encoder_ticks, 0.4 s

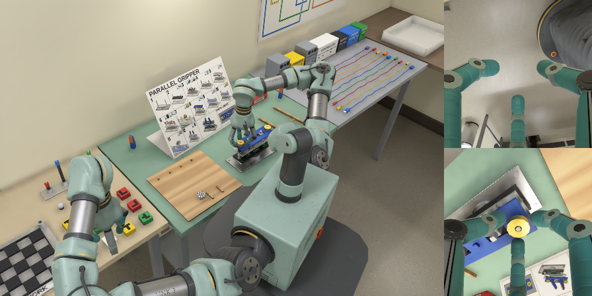R joints 137 69 -134 125 -107 98 -172, 365 -361 127, 0 0 -100, 98 20 0, 34, tips 0 -25 147, 22 13 147, -22 12 146. L joints 140 61 -108 115 -105 131 -83, 353 321 298, 0 0 -100, 0 -100 0, 50, tips 0 33 147, 29 -16 147, -29 -17 146. Torso joints 279. Base. Camera -174 647 1130, 39 -63 -67, -84 -55 3
3603,2834,518,3471,829,3161,88,34,0,-25,147,22,13,147,-22,12,146,3643,2744,823,3362,852,3542,1102,50,0,33,147,29,-16,147,-29,-17,146,279,0,0,2048

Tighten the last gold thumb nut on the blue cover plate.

3599,2834,517,3470,827,3158,104,24,0,-20,147,17,10,147,-18,10,146,3643,2744,823,3361,852,3542,1102,51,0,33,147,29,-16,147,-29,-17,146,279,0,0,2048
